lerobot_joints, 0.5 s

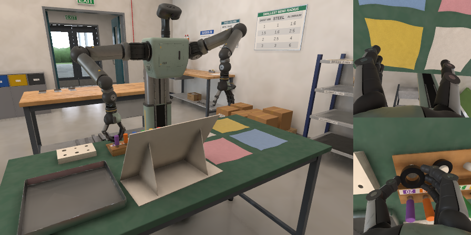R joints 91 91 -121 112 -60 -10 19, 330 -488 63, 1 3 -100, 0 100 3, 50, tips 0 -33 145, 23 26 147, 0 34 147, -23 26 147. L joints 123 40 -138 126 -56 7 -103, 427 228 195, 0 0 -100, 0 -100 0, 126, tips 0 76 145, 23 -74 147, 0 -74 147, -23 -74 147. Torso joints 831. Base. Camera 1500 -772 537, -82 49 -30, 51 86 0
{"right_j1.pos": 90.9, "right_j2.pos": 90.8, "right_j3.pos": -121.2, "right_j4.pos": 112.4, "right_j5.pos": -60.3, "right_j6.pos": -9.8, "right_j7.pos": 18.7, "right_grip.pos": 39, "right_thumb_x.pos": 0.0, "right_thumb_y.pos": -33.0, "right_thumb_z.pos": 144.9, "right_index_x.pos": 23.0, "right_index_y.pos": 26.2, "right_index_z.pos": 146.8, "right_middle_x.pos": 0.0, "right_middle_y.pos": 34.3, "right_middle_z.pos": 146.6, "right_ring_x.pos": -23.0, "right_ring_y.pos": 25.8, "right_ring_z.pos": 146.8, "left_j1.pos": 123.3, "left_j2.pos": 39.8, "left_j3.pos": -138.1, "left_j4.pos": 125.9, "left_j5.pos": -55.6, "left_j6.pos": 6.5, "left_j7.pos": -102.6, "left_grip.pos": 100, "left_thumb_x.pos": 0.0, "left_thumb_y.pos": 75.7, "left_thumb_z.pos": 144.9, "left_index_x.pos": 23.0, "left_index_y.pos": -74.0, "left_index_z.pos": 146.6, "left_middle_x.pos": 0.0, "left_middle_y.pos": -74.0, "left_middle_z.pos": 146.6, "left_ring_x.pos": -23.0, "left_ring_y.pos": -74.0, "left_ring_z.pos": 146.6, "t1.pos": 831.1, "forward.pos": 0.0, "left.pos": 0.0, "turn_left.pos": 0.0}

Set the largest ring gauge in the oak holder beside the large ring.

{"right_j1.pos": 89.8, "right_j2.pos": 90.1, "right_j3.pos": -121.8, "right_j4.pos": 111.9, "right_j5.pos": -58.5, "right_j6.pos": -10.2, "right_j7.pos": 18.7, "right_grip.pos": 27, "right_thumb_x.pos": 0.0, "right_thumb_y.pos": -22.0, "right_thumb_z.pos": 142.8, "right_index_x.pos": 23.0, "right_index_y.pos": 19.9, "right_index_z.pos": 145.5, "right_middle_x.pos": 0.0, "right_middle_y.pos": 28.8, "right_middle_z.pos": 145.6, "right_ring_x.pos": -23.0, "right_ring_y.pos": 19.4, "right_ring_z.pos": 145.5, "left_j1.pos": 123.3, "left_j2.pos": 39.8, "left_j3.pos": -138.1, "left_j4.pos": 126.0, "left_j5.pos": -55.6, "left_j6.pos": 6.5, "left_j7.pos": -102.6, "left_grip.pos": 100, "left_thumb_x.pos": 0.0, "left_thumb_y.pos": 75.7, "left_thumb_z.pos": 144.9, "left_index_x.pos": 23.0, "left_index_y.pos": -74.0, "left_index_z.pos": 146.6, "left_middle_x.pos": 0.0, "left_middle_y.pos": -74.0, "left_middle_z.pos": 146.6, "left_ring_x.pos": -23.0, "left_ring_y.pos": -74.0, "left_ring_z.pos": 146.6, "t1.pos": 831.2, "forward.pos": -0.1, "left.pos": 0.0, "turn_left.pos": 0.0}
